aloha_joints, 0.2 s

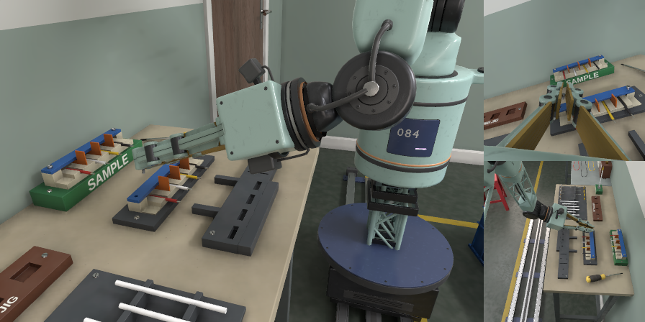R joints 13 51 108 -93 66 2, 749 -485 96, -2 -93 -37, -91 17 -38, 8. Torso joints 66. Base. Camera 1170 -202 336, -85 -27 -46, -29 96 -2
[0.230, 0.899, 1.879, -1.623, 1.148, 0.029, 0.04, 0.066, 0.000, 0.000, 0.000]

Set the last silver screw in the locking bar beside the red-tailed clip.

[0.218, 0.964, 1.835, -1.665, 1.240, -0.224, 0.03, 0.066, 0.000, 0.000, 0.000]
